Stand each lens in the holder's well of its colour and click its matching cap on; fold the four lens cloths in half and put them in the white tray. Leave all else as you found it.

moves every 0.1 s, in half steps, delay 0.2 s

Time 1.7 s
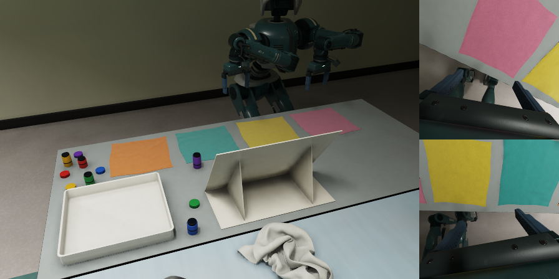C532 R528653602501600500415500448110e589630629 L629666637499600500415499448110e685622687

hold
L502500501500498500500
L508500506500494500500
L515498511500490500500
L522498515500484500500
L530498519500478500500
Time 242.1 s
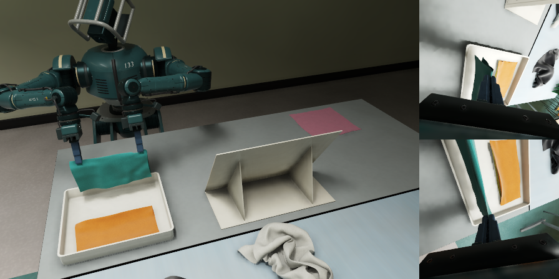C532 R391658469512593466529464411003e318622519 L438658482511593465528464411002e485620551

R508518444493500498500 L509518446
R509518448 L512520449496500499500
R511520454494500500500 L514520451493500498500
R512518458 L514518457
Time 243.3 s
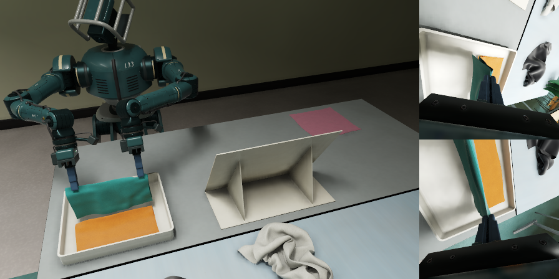C532 R395665448514591460528458414003e329626517 L441665462512591459527457414002e476624546

hold
hold
hold
hold
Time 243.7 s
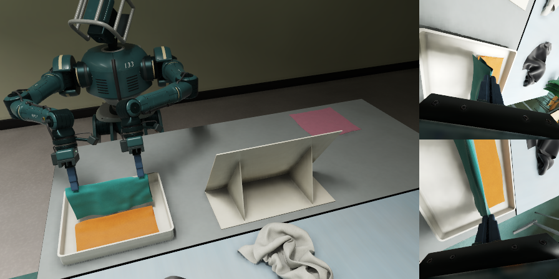C532 R395665448514591460528458414003e329626517 L442665462512591459527457414002e476624546

hold
R501508496 L501508498
R502518493 L502518493
R502526493e506504499 L504526491
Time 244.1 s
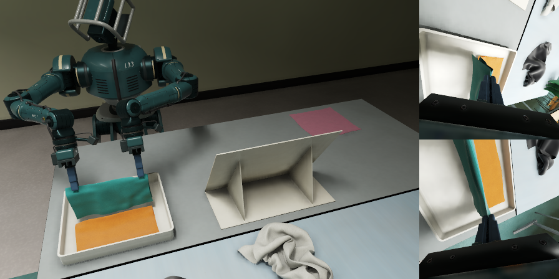C532 R395665448514591460528458414003e329626517 L442665462512590459527457414002e476624546

R501526496 L503526495
R499524502 L499526504
R495524514 L497526513500500500500
R495524520 L495522520
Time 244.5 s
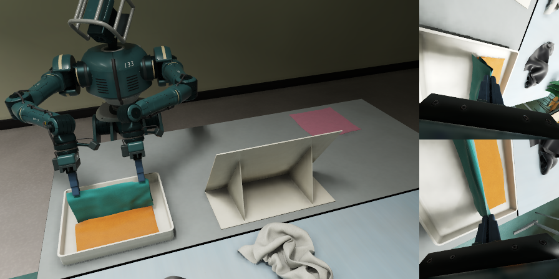C532 R396670447514591460528458414003e329628517 L442670461512591459527458414002e475626546

R493522522 L495520522
R493520522502500501500 L495522522502498501500
R493522522 L493524522
R493522522 L493522522502500500500
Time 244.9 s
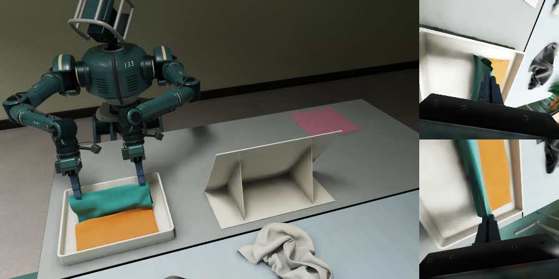C532 R395675451514591460528458414003e325630517 L441675464512591459527458414002e479629547

R493522522502500500500 L494522524
R493520520 L493522522502500500500
R493522522 L495522522
R491522523502502501500 L493522522502500501500
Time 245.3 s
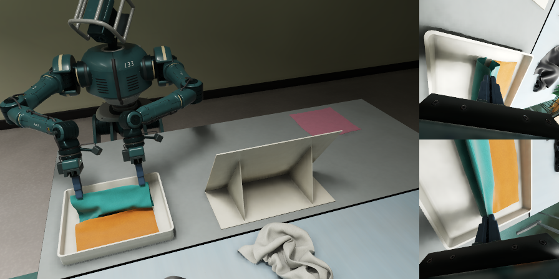C532 R393680455514591461528459413003e321633518 L439680469512591460528459413002e481631548

R493520522 L493520522
R493520522 L493520522502500500500
R493522522 L493522522
R493524522 L493522522502500500500
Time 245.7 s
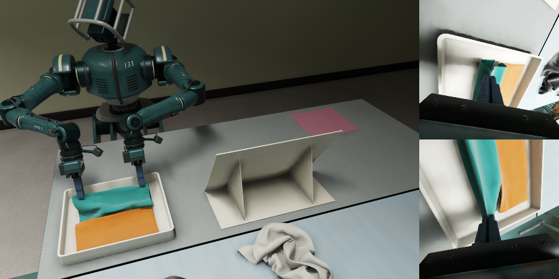C532 R392684460513592462528460413003e318635519 L438684474511592462528460413002e483633550

R493522522502500501500 L495522522
R491520523 L493522522
R491522523e488502503 L494522524
R493522522 L493522522502500501500
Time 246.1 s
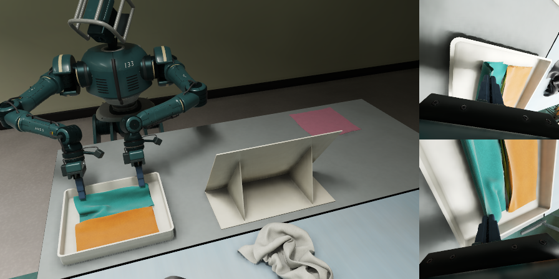C532 R390689465512592463528461412003e315637520 L436689478512592462528461412002e485635551

R493520522502500500500 L495522522
R494516518 L496518517
R495514512 L495512514
R498508507500500502500
